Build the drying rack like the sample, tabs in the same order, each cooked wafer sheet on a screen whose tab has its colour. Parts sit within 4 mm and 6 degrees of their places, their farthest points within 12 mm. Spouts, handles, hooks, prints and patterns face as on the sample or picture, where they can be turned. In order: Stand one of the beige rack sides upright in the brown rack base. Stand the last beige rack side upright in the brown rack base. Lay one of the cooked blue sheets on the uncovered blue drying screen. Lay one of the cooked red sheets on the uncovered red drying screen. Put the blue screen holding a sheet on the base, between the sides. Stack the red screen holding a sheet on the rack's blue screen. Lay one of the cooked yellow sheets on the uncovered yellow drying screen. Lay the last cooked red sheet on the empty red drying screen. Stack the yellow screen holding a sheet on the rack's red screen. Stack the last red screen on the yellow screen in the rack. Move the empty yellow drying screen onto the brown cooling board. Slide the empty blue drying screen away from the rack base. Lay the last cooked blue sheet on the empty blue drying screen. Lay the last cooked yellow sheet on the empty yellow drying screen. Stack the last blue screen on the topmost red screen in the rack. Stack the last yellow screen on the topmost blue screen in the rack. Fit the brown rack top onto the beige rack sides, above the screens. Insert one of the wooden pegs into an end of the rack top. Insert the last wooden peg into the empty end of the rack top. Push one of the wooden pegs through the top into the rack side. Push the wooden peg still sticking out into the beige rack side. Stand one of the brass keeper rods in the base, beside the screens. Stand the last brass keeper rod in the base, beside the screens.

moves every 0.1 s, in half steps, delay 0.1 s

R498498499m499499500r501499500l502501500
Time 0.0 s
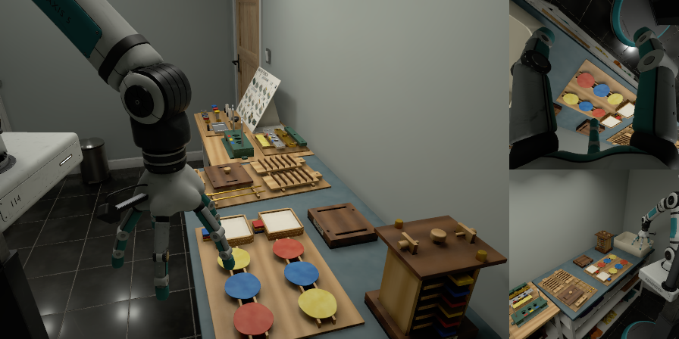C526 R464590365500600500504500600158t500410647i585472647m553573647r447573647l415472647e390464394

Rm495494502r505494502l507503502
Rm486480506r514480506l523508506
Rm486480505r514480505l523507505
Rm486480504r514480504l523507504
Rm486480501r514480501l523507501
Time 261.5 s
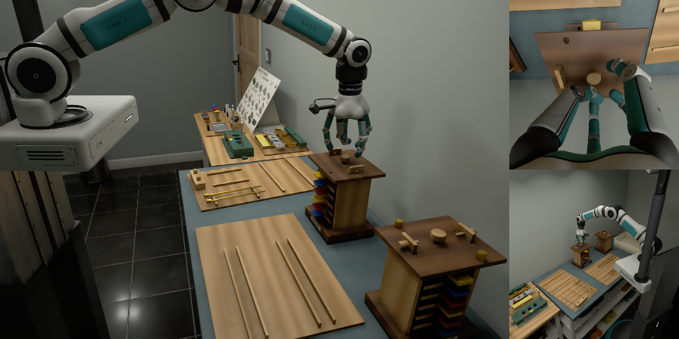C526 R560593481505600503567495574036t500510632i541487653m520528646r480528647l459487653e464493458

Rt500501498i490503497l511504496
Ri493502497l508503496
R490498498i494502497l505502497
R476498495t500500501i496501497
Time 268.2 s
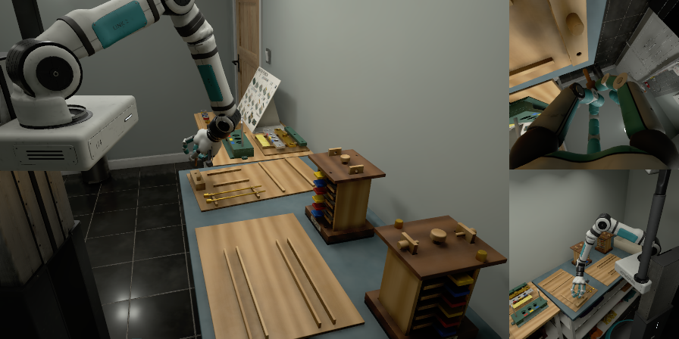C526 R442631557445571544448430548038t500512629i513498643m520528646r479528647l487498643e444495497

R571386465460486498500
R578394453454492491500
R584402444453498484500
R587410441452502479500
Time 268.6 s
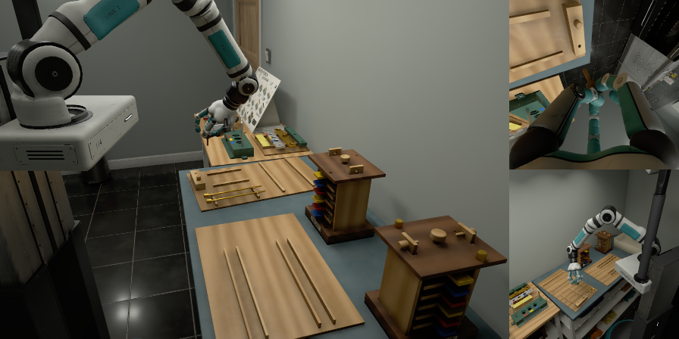C526 R457608551444580519442445560037t500512630i513498643m520528646r479528647l487498643e441483491

R597426439451508472500
R605446438451514466500
R614474439453518460500
R618500443454518457500
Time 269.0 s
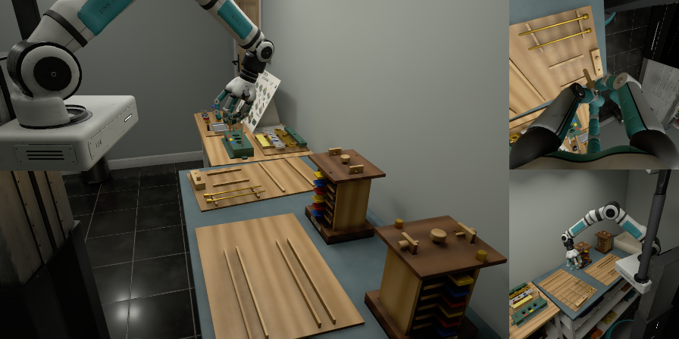C526 R479593537461592491439481577038t500512629i513498643m520528646r479528647l487498643e439478486

R621522448459520456500
R620534454464520454500
R622536455467518451500
R624532456469518447500
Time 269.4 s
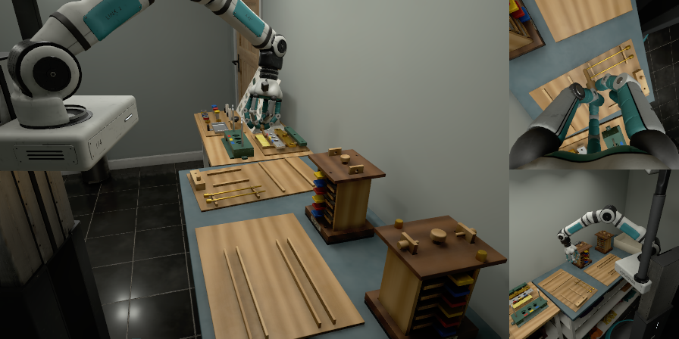C526 R502595527484594470450518585037t500512630i513498643m520528646r479528647l487498643e445486489

R625526458473518442500
R625520460476518439500
R621512463481514437500
R612510466484512440500
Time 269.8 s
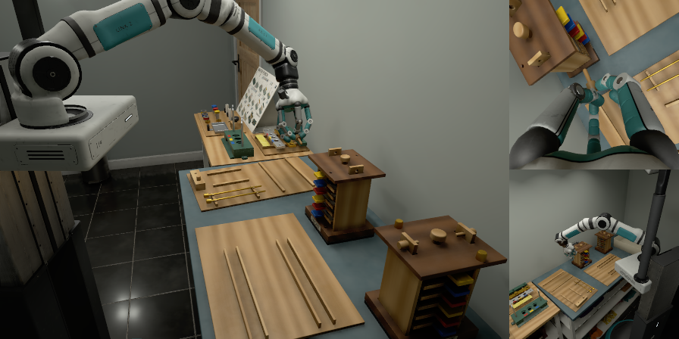C526 R534601517518584449480554582038t500512629i513498643m520528646r479528647l487498643e452501492

R578516470489508457500
R542526473495502474500
R515518482
R501506492
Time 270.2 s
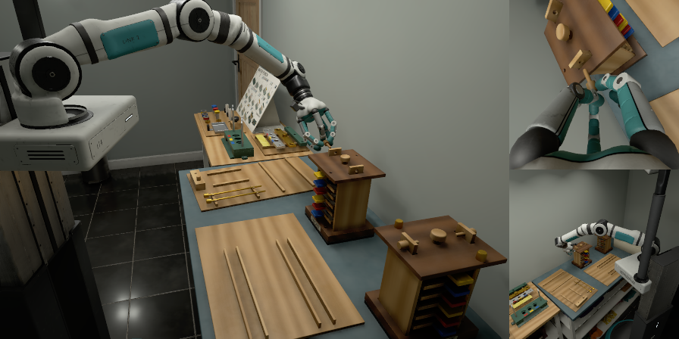C526 R552603512538572441503563578038t500512629i513498643m520528646r479528647l487498643e456512493

R498500499501500498500
hold
hold
R497498497
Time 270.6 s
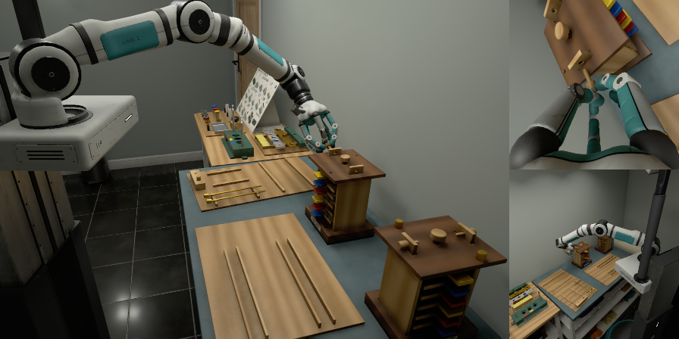C526 R553605511540570441505562578038t500512630i513498643m520528646r479528647l487498643e456513493

hold
R495496496
R496496494
hold
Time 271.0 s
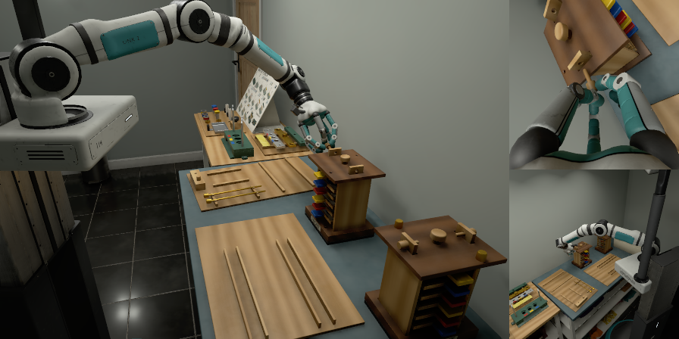C526 R553605510540570441505562578038t500512629i513498643m520528646r479528647l487498643e456512493

R497498497
hold
hold
R499496491
R500494483
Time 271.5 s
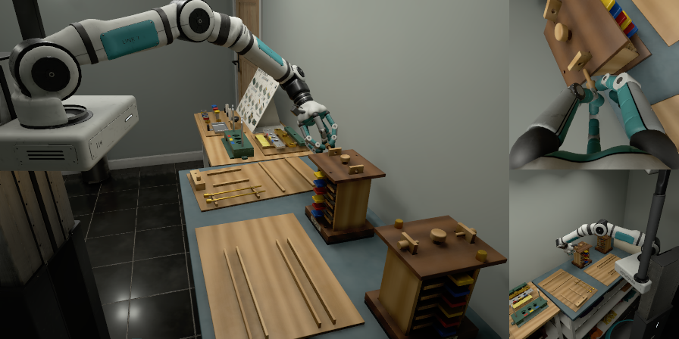C526 R553605510540570441505562578038t500512629i513498643m520528646r479528647l487498643e456512492

R501494481
R500498483
hold
R498498495
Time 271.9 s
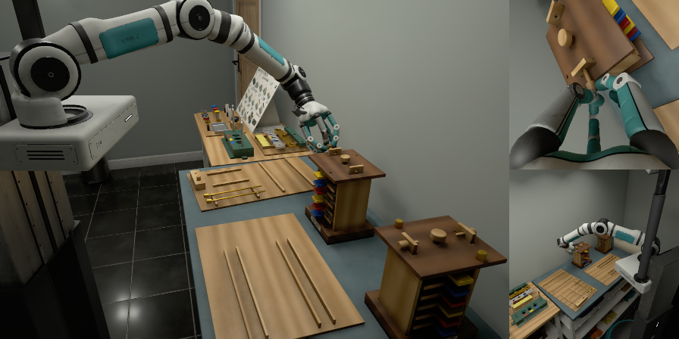C526 R554605507540570441505562578038t500512629i513498643m520528646r479528647l487498643e456510491

hold
hold
R498498493
R498498489498500499500
R499496485
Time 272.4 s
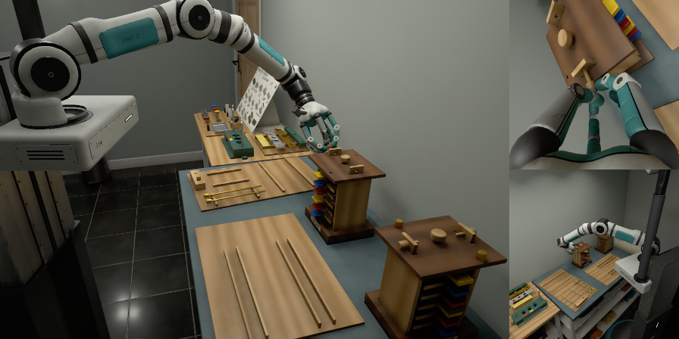C526 R554605507540570441505562578038t500512630i513498643m520528646r479528647l487498643e456510491

R499498485
R498498493
R497498503
R496498509
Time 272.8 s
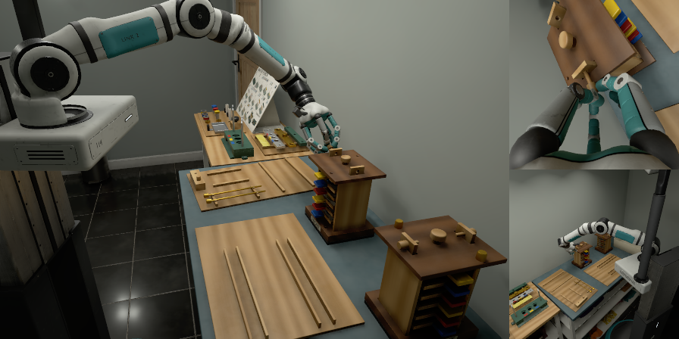C526 R554605505540570441505563578038t500512629i513500643m520528646r479528647l487500643e457510490

R494498510
R495496509
hold
hold
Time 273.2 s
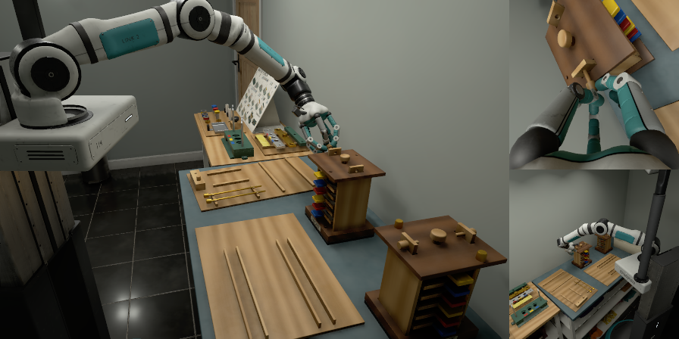C526 R554605507540570441505563577037t500512630i513498643m520528646r479528647l487498643e456511491

hold
Rt500498503i507498500l493498500
Rt500498504
Rt500497504i507498500l493498500
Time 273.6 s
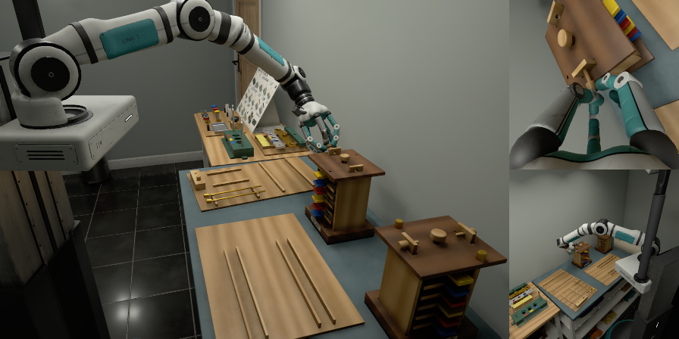C526 R554605507540570441505563577037t500511631i515497643m520528646r479528647l485497643e456511491

R497498497i507497499l493497499
Rt500500499i505497502l495497502
Rt500501498i502497503l498498503
Ri498499502l502499502
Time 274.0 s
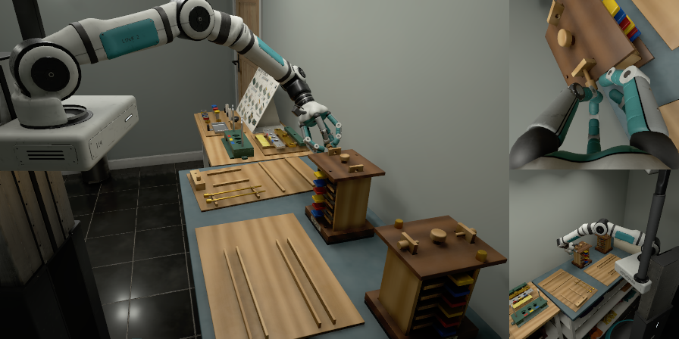C526 R554605507540570441505563577036t500509633i523494643m520528646r479528647l477494643e456511491

Ri498500502l502500502
hold
hold
R487480512t500501498l500500501
